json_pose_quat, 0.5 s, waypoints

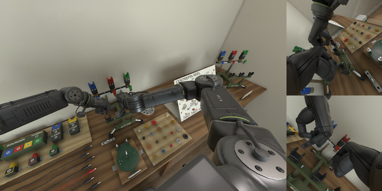R 543 -138 1023, 33 3 -94, 94 10 33, 0, tips 18 37 68, 15 39 104, 5 37 63, -8 34 56, -19 32 50. L 528 -50 1013, 0 0 -100, -6 100 0, 0, tips 18 -37 68, 15 -40 105, 5 -37 62, -9 -33 55, -19 -33 50. Base. Head -30 43. Camera 126 -43 1475, 63 -37 -69, -51 -86 0
{"right": {"position": [0.543, -0.138, 1.023], "rotation": [0.114, 0.660, 0.732, 0.126], "gripper": 0.000, "thumb": [0.018, 0.037, 0.068], "index": [0.015, 0.039, 0.104], "middle": [0.005, 0.037, 0.063], "ring": [-0.008, 0.034, 0.056], "little": [-0.019, 0.032, 0.050]}, "left": {"position": [0.528, -0.050, 1.013], "rotation": [0.001, -0.031, 1.000, -0.001], "gripper": 0.000, "thumb": [0.018, -0.037, 0.068], "index": [0.015, -0.040, 0.105], "middle": [0.005, -0.037, 0.062], "ring": [-0.009, -0.033, 0.055], "little": [-0.019, -0.033, 0.050]}, "base": [0.000, 0.000, 0.000], "head": [-0.531, 0.752]}

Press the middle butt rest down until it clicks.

{"right": {"position": [0.522, -0.138, 1.000], "rotation": [0.112, 0.664, 0.729, 0.125], "index": [0.014, 0.041, 0.105], "middle": [0.005, 0.037, 0.062], "little": [-0.018, 0.032, 0.050]}, "left": {"position": [0.529, -0.050, 1.012], "thumb": [0.018, -0.037, 0.067], "middle": [0.005, -0.036, 0.062]}, "head": [-0.530, 0.752]}
